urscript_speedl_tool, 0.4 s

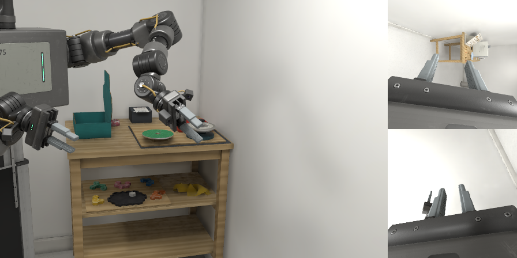R -307 347 1059, 89 34 -31, -32 94 11, 26. L 21 314 1100, 67 41 -62, -4 -81 -58, 54. Base. Camera 651, 1 27 96, 100 -4 0

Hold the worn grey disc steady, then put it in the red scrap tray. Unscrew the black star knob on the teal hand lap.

speedl(in_tool([0.001, -0.001, 0.001, 0.00, 0.00, 0.00]), a=5) # right
rq_move(194) # right
speedl(in_tool([0.000, 0.000, 0.000, 0.00, 0.00, 0.00]), a=5) # left
rq_move(130) # left
set_base([0.260, 0.005, 0.083])
